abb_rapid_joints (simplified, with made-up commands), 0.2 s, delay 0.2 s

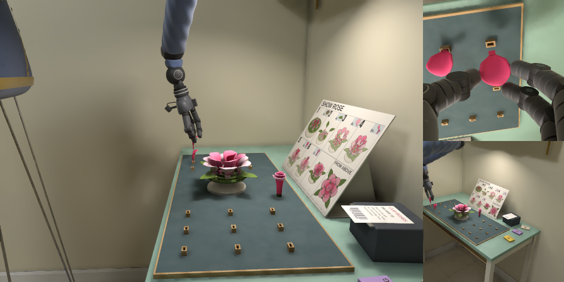R joints 93 -8 -120 88 -63 -11 123, 717 243 911, 27 -1 -96, 43 90 10, 30, tips 0 -27 177, 15 30 179, -15 22 177. Torso joints 851. Base. Camera 435 -926 1174, 28 93 -23, 96 -29 -2
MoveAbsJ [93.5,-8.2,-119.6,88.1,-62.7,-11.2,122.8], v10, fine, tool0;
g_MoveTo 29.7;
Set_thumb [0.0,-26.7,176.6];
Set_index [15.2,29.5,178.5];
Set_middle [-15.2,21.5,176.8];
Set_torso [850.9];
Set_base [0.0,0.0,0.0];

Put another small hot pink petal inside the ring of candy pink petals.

MoveAbsJ [98.0,-5.6,-120.0,92.9,-57.6,-9.3,107.9], v150, fine, tool0;
g_MoveTo 15.1;
Set_thumb [0.0,-20.9,175.1];
Set_index [15.2,20.6,176.5];
Set_middle [-15.2,22.0,176.8];
Set_torso [850.1];
